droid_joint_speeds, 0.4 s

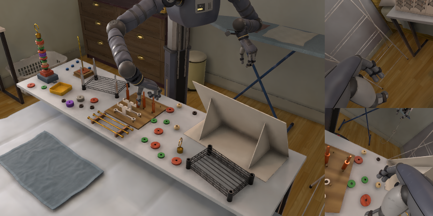R joints 14 71 -19 68 110 -91 -108, 389 -528 178, 0 0 -100, 0 100 0, 77, tips 15 0 125, 24 93 126, 6 93 125, -10 40 66, -21 39 60. L joints 12 41 -51 140 2 -93 62, 359 139 176, 0 0 -100, -100 0 0, 28, tips 15 -25 124, 24 -68 125, 6 -68 125, -10 -40 66, -21 -39 60. Torso joints 816. Base. Camera 1464 -1150 982, -69 45 -57, 54 84 0

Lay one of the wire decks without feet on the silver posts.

[-0.01, 0.01, 0.01, 0.01, 0.01, 0.01, 0.00, 0.20, 0.000, 0.000, 0.000, 0.000, 0.000, 0.000, 0.000, 0.000, 0.000, 0.000, 0.000, 0.000, 0.000, 0.000, 0.000, 0.00, 0.00, 0.00, 0.01, 0.00, 0.00, 0.00, 0.71, 0.000, 0.000, 0.000, 0.000, 0.000, 0.000, 0.000, 0.000, 0.000, 0.000, 0.000, 0.000, 0.000, 0.000, 0.000, 0.000, 0.315, 0.007, 0.116]
